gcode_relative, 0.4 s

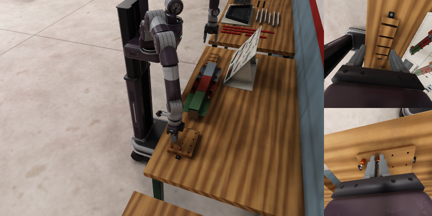R 316 -535 928, 1 0 -100, 0 100 0, 12. L 295 339 1034, -1 0 -100, 100 0 -1, 68. Base. Camera 553 -1271 1855, -28 68 -68, 93 36 -2

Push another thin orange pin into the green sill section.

T1 G91 G1 X-1.0 Y45.8 Z67.1 A0.0 B0.0 C0.0 S0.0
